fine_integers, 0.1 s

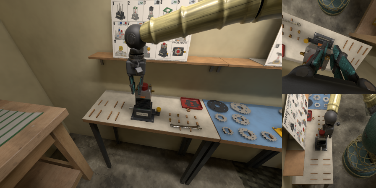R 593 32 222, 0 1 -100, 10 100 1, 19. Camera 139 0 508, 82 2 -57, 2 -100 0
59298,3176,22202,1500,31377,211,1932

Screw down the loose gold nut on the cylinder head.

59301,3666,22184,4222,31118,213,36
